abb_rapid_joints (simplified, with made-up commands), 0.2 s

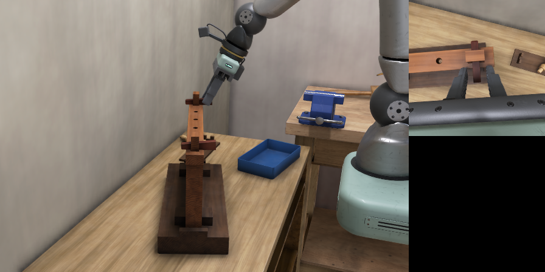R joints -5 3 -1 126 16 26 -28, 491 55 240, 42 15 -90, 33 -94 0, 30. Torso joints 407. Base. Camera 134 1178 568, 29 -89 -34, -95 -31 2
MoveAbsJ [-4.6,2.5,-1.0,126.5,15.8,26.3,-28.2], v10, fine, tool0;
g_MoveTo 30.2;
Set_torso [406.7];
Set_base [0.0,0.0,0.0];

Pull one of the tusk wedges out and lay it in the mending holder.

MoveAbsJ [-4.6,2.5,-1.0,126.5,15.7,26.4,-28.2], v10, fine, tool0;
g_MoveTo 0.2;
